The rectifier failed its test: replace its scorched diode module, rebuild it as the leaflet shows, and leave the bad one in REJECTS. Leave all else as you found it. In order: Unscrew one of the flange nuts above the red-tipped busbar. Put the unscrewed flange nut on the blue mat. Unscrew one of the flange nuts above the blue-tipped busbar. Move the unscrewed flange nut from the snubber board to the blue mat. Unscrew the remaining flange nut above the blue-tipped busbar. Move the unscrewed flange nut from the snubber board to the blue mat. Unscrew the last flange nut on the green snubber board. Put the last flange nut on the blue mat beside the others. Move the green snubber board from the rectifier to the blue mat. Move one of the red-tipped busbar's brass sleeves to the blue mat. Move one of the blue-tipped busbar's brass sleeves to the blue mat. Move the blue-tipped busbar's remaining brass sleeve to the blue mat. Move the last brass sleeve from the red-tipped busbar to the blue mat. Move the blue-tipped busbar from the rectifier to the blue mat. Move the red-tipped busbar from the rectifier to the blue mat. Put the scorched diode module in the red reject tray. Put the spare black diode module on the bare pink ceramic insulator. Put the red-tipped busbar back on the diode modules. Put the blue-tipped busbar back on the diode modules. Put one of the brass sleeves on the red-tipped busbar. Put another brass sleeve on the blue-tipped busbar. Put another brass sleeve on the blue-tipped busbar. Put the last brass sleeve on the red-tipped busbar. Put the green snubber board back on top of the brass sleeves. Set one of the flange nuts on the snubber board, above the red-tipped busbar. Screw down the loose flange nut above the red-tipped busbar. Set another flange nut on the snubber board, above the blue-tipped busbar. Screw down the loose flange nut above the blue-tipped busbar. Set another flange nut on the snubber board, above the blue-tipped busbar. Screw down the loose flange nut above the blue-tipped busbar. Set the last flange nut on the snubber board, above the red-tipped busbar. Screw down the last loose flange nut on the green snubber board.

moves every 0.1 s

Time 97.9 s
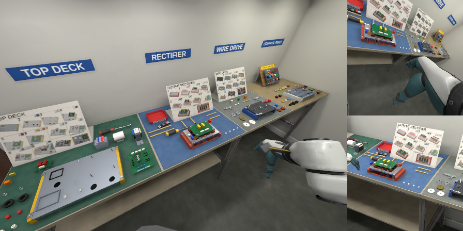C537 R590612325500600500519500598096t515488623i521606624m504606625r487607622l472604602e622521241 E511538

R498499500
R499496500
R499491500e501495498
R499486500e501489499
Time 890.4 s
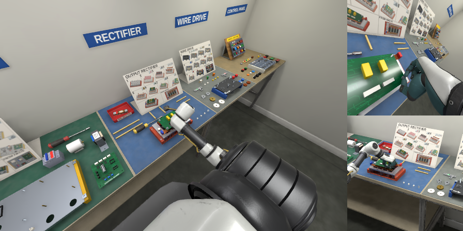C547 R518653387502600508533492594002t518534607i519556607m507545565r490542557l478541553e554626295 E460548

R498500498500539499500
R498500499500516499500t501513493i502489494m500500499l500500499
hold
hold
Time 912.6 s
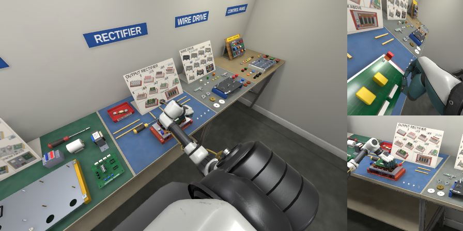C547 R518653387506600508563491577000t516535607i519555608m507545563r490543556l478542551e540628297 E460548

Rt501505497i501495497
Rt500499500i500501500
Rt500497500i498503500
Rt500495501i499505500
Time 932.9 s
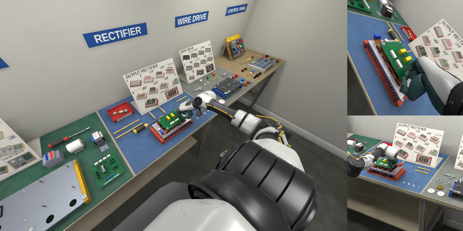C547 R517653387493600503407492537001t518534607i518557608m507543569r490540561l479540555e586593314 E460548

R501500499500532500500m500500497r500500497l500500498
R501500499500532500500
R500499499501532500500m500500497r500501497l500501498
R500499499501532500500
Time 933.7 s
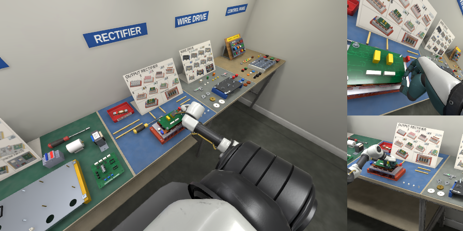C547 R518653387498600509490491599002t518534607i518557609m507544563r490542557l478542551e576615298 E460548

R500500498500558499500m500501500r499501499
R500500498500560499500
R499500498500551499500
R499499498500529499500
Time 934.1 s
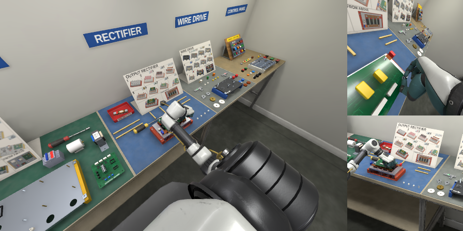C547 R519653387505600507561491579002t517534607i518557609m507545563r490542556l478542551e544628296 E460548

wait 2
Rt501511494i502490494r500501500
Rt501505498i501496498
Rt500499500i500501500r500499500
Rt500497501i500503500r500499500
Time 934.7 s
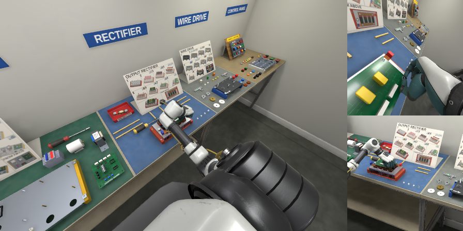C547 R518653387505600507563491577002t517534607i519556608m507545563r490542556l478542551e540628297 E460548

Rt500495501i499505500
Rt500496500
Rt500499499i499504500m500500501r500500501l500500501
R499499499t500501499
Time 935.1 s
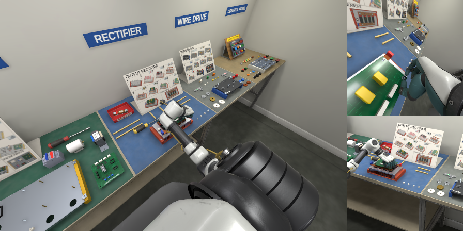C547 R518653386505600507563491577009t517529607i518561608m507545563r490542557l478542551e540628297 E460548

R499499499500499500500m500499504r500499502l500499501
R500498500500481500500t500501500m500499506r500498503l501498505
R501496501500458500500m500500506r500499506
R501495501500444500500m500500505
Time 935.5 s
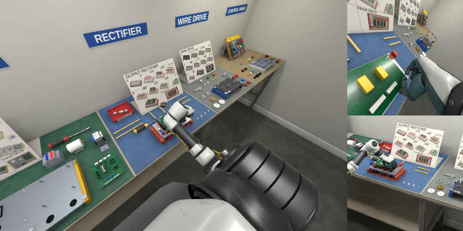C547 R519654387504600508539491592008t517531607i518563608m507544569r490540561l479540556e551627295 E460548

R500496501500440500500m500499504l500500502
R498497500500443501500m500499503r500500502l500500502
R497497499500449501500r500500502
R496497499500455501500m500500501r500500502
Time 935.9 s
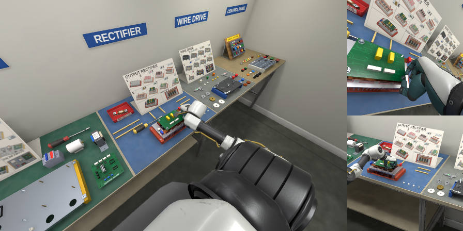C547 R518653387498600508462492592007t517531607i518563608m507543573r490540564l478540558e581609301 E460548

R497497500500460501500l500500501
R498498501500465501500r500500501
R498499501499468501500
R498499501499469501500
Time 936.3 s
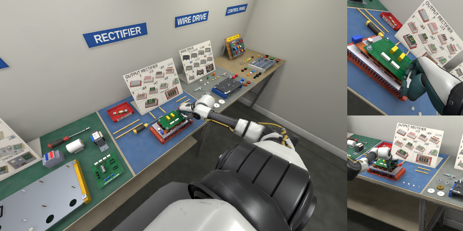C547 R517653387494600505421492560007t517531607i518563608m507543574r490540566l478540559e589594309 E460548

R498498501500469501500l501499500
R498498500500468500500
R498499499500468500500
R498499499500476501500
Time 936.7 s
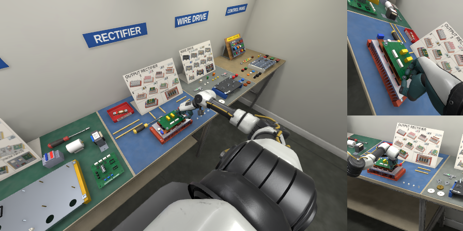C547 R517654387492600502402492520007t517531607i518563608m507543574r490540566l479539559e583595316 E460548

R498498499500488501500
Rt500501500
hold
Ri500498500
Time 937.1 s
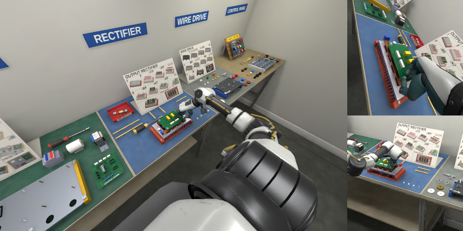C547 R516654387491600501401491509006t517532607i518563608m507543574r490540566l479539559e581596317 E460548

Rt500505500i501495500
Ri501494500
Ri501494500
Rt500497500i500494500
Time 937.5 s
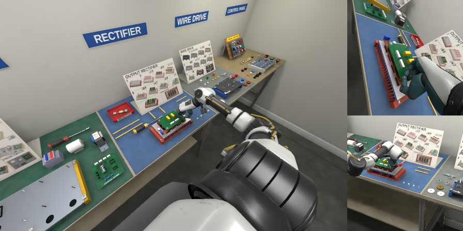C547 R516653387491600501401491509001t517535607i519558609m507543574r490540566l479539559e581596317 E460548

Rt500500498i500497498
Rt501506496i501493495m500500498r500500498l500501498
Rt501511494i502490492m500500497r500500497
Rt501511494i502489493m500500497r500500497l501500497
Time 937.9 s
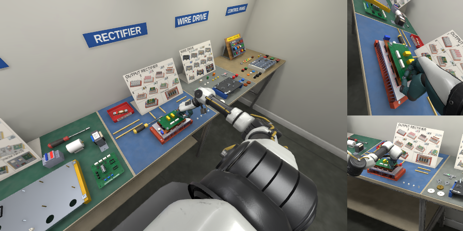C547 R516654387491600501401491509001t517534606i518556608m507543572r490540564l479540558e581596317 E460548

R501498499500508500500t502513493i503487492m500500497r500500497l501500498
R501499499500520499500m500500497r500500497l501500498
R501499499500529499500m500500497r500500497l500500498
R501499499500531500500t501512494m500500497r500500497l500500498
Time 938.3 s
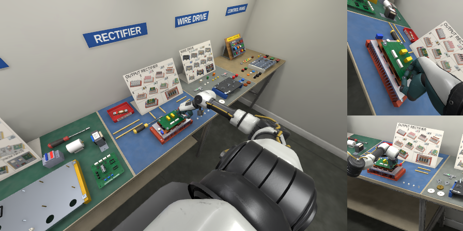C547 R517654387493600503406492533000t518534606i518556608m507543568r490540561l479540555e586593314 E460548

R501499498500532500500
R501499498501532500500m500500497r500501497l500501498
R500499498501532501500
R500499498501533501500
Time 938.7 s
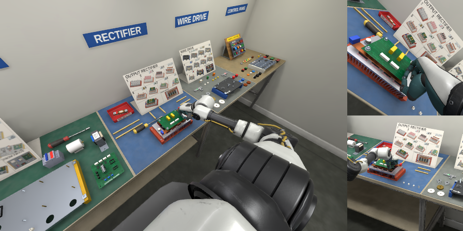C547 R517654387494600506430492571000t518535606i518556609m507543565r490541558l479540553e589597307 E460548

R500499498500537500500m500501498r500501499l500501499
R500499498500543500500
R500499498500549500500
R500499498500555500500t500509495i502489493m500501500r499502499
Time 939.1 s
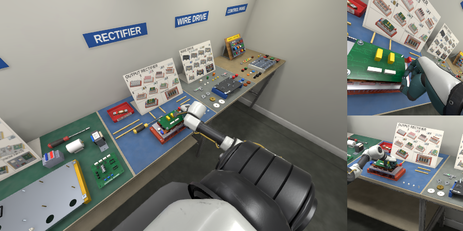C547 R518654387498600508481491598001t518535607i518556609m507544563r490541557l478541552e575616297 E460548

R500499498500559499500t500507496i502491494m500500501r499501500
R500499498500561499500t499504497i501494496m500500502r500500501l500500501
R499499497500550499500t499504498i501495497m500499503r500499503l501499502
R499499498500527499500m500499504r500499503l501499503
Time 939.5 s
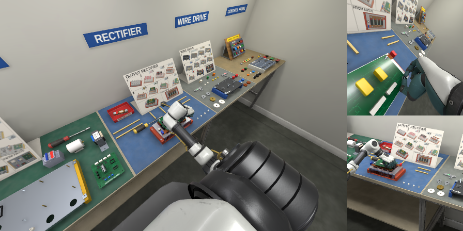C547 R519654387505600507557492581001t517534606i518556608m507544565r490542558l478541553e544628296 E460548

Rm500500504r500500503
Rt501504498r500500502
Rl500500501
Rt501502499i501497499
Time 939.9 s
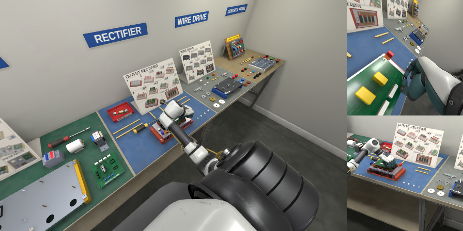C547 R519654387506600507563491577001t517534606i518556608m507544569r490541561l479540555e540628297 E460548

Rt499500500i500499500m500500499r500500499l500500499
Rt500498500i500502500l500500499
Rt500495501i499504500
Rt500496500i499505500
R499498499
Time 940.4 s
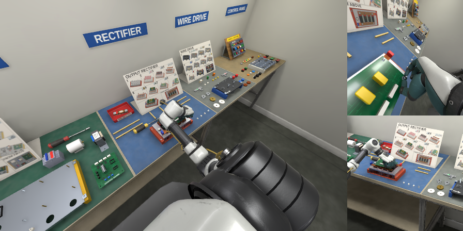C547 R519654387506600506563492577006t517531607i518560609m507544568r490541560l478540554e540628297 E460548

Rt500498500
hold
R500498499500489500500t500501500i500501499m500499503r500500502l500500502
R500497500500467500500t501502500m500499504r500499503
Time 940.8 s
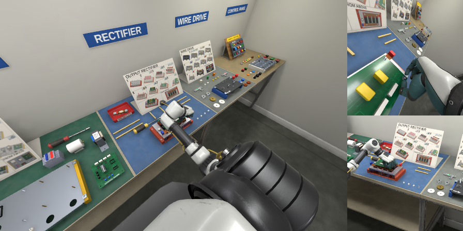C547 R519654387505600507554492584008t517530606i518562608m507543569r490541561l478540555e542628296 E460548

R501496501501449500500m499500505r500498503
R500496501501441500500r500499503l500500502
R499496500500441501500t500501500
R497497500499446501500m500500501r500500502
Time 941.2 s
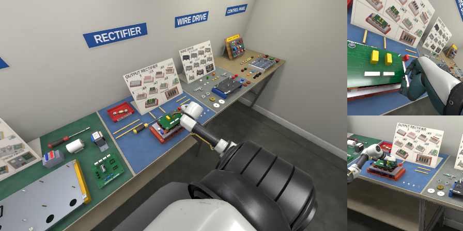C547 R518653388499600508476492597007t517531607i518563608m506543573r490540564l478540558e573617297 E460548

R496497500499452501500m500500501r500500502l501500501
R497497500500458501500
R498498500500465501500l501499502
R498499500500468501500l500499501
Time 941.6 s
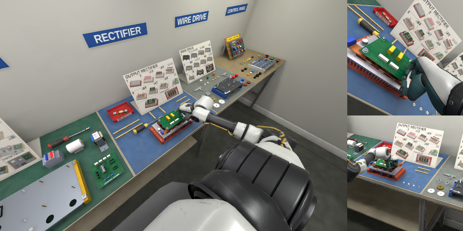C547 R517653387495600506427493568006t517532607i518563608m506543574r490540566l479540559e589597306 E460548

R498498501500468501500
R499498501500468501500
R499499501499469501500
R498499500499469501500
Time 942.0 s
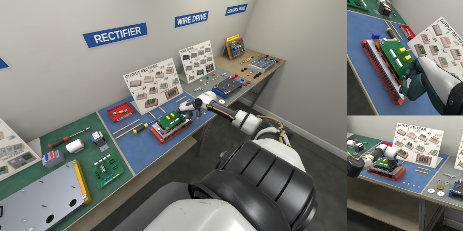C547 R517654387492600502405492530006t517532607i518563608m506543574r490540566l479539559e587593314 E460548

R496498499500472501500
R497498499500483500500
R499498499500494500500
hold
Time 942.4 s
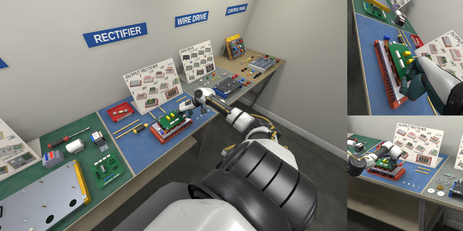C547 R516654387491600501401491509006t517532606i518563608m506543574r490540566l479539559e581596317 E460548

hold
R500499499t500505500i500495500
hold
Ri500495500
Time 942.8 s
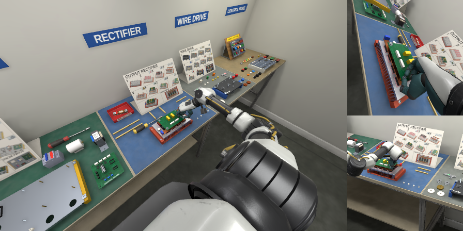C547 R517654387491600501401491509001t517535607i518559608m506543574r490540566l479539559e581596317 E460548

Rt500497500i500495500
Rt500498499i500499499
Rt501502497i501496497m500500499r500501499l500500499
R500499499500504499500t501504498i501496497m500500497r500500497l500500498
R500499499500515499500t501505498i501495498l501500497
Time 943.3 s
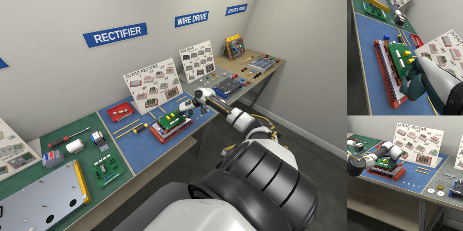C547 R517654387492600501401492511001t518534606i519557607m506543572r490540565l478539558e581596317 E460548

R501499499500526500500t501506498i501495498m500500497r500500497
R501499498500532500500i501494498m500500497r500500497l501501498
R501499498501532500500t501507497i501493497m500500497l500501498
R500500498501532500500t501508496i501492496r500501498
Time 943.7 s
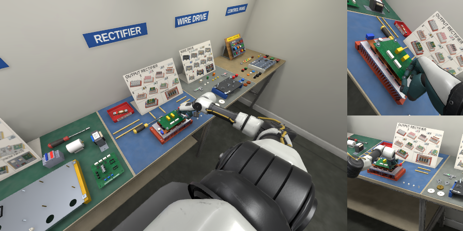C547 R517654388493600504414492550001t518534606i519557608m506543568r490540561l479540555e589593311 E460548

R500499498500532500500i501491496m500501498r500501498l500501498
R500499499500532500500t501509495m500501498
R500500499501536500500t501510495i502490495r499501498
R500500498501542500500
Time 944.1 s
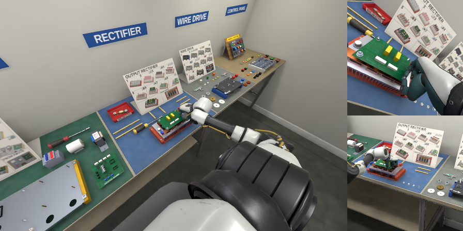C547 R517653387496600507446492584001t517534607i519556608m506544566r490541559l479541553e586603303 E460548

R500500498500547500500t501511494i502490494m500500498r500501498l500500499
R500500499500553500500t501512493i502489493l500500498
R500500498500558499500
R499500498500560499500t501513492i502489493m500501499r500501498
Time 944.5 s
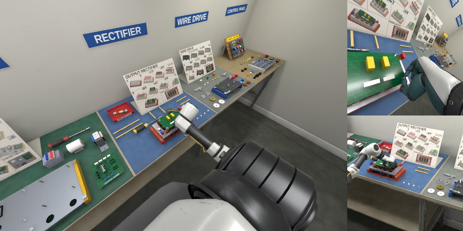C547 R518653387501600509517491598001t518534607i519556608m506544564r490542557l478541552e561624295 E460548

R499500498500555499500
R498500499500534499500
R498500500500513499500
Rt505513493m500500499l500501500
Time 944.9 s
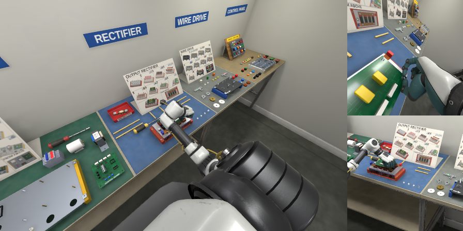C547 R519654387505600507563491577001t515535606i525555607m506545563r490543556l478541551e541628297 E460548

hold
Rt504509495i495490494
Rt501503499i497496498m500500501l500499500
Rt500499500i500501500m500500501
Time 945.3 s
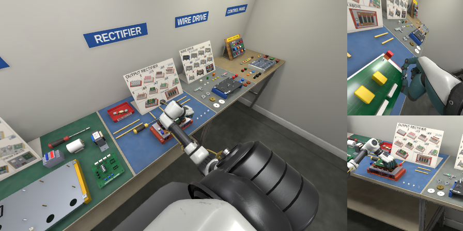C547 R519653387505600507563491577000t515534607i526554607m506545563r490543556l478542551e541628297 E460548

R498500500t500496500i501504500
Rt500495501i502504500
Rt499497500
Rt501499500i498504500m500499504r500500503l500500502
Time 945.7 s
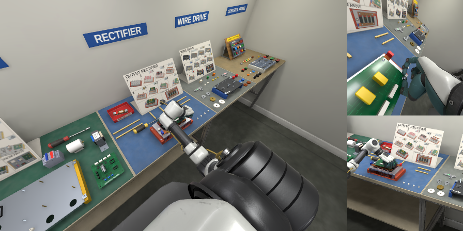C547 R518654387505600507563491577006t515531606i527558607m506545564r490543556l478541551e540628297 E460548

Rt502499500i496504501m500499505l501500503
R500498499500495500500m500499505r500500503
R500497500500474500500i498501500
R500496501500452500500m500500501r500499502l500499501
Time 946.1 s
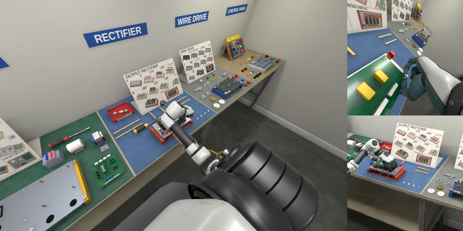C547 R519654387504600507551491586008t517530606i523562608m506544569r490542559l478541554e546628295 E460548

R501496501500442500500t500501500i498500500m500500502r500500502l500500502
R500496500500441500500m500500503r500500502l500500502
R498497499500445500500i497500500m500500504r500500502l500500502
R497498500500450501500t501501500
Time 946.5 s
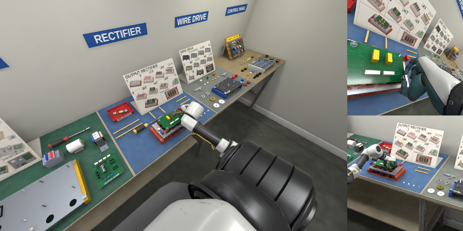C547 R518653387499600508473492596007t517531606i521562608m506544572r490542562l478541556e577613299 E460548

R496498500500456501500i498500500r499500502l500500502
R497498500500463501500i498500500
R498498500499466501500r500500502
R499498501499468501500m500500501r500499501l501499501
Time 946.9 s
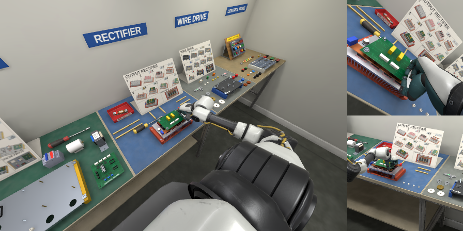C547 R517654387495600506425492566007t518532606i518562608m506544574r490542564l478540558e589596308 E460548

R498498501500469501500
R498499500500469500500r500499501
R498499500500468500500l500499501
R498499500500469501500
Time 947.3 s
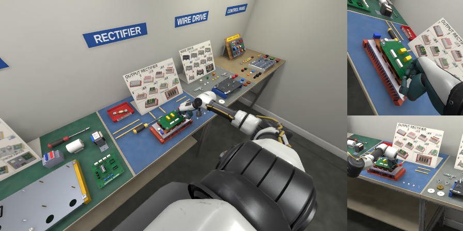C547 R517654387493600503404492528006t518532606i518562608m506544574r490541565l479539559e585594314 E460548

R497498499500479501500r500499501
hold
hold
hold
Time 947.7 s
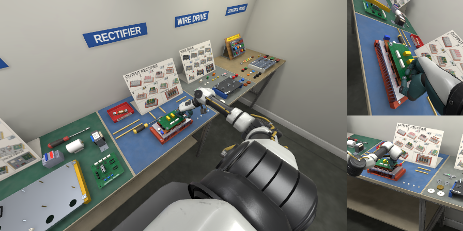C547 R516654387491600501401491509006t518532606i518562608m506544574r490540566l478539560e581596317 E460548

R500499499500500500500t500505500i501495500
hold
Ri501495500
Rt500497500i501495500
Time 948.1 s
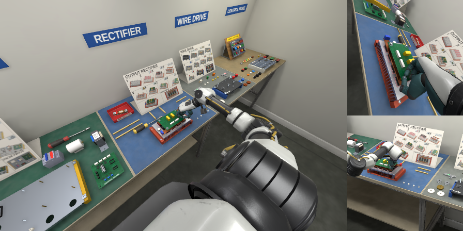C547 R516654387491600501401491509001t518535607i519558608m506544574r490540566l478539560e581596317 E460548

Rt500499499i500498499
Rt501505497i501494496m500500497r500501498l501501498
Rt501511494i501491493r500500497
R500498499t501512494i502490493m500500497r500500497l501501497
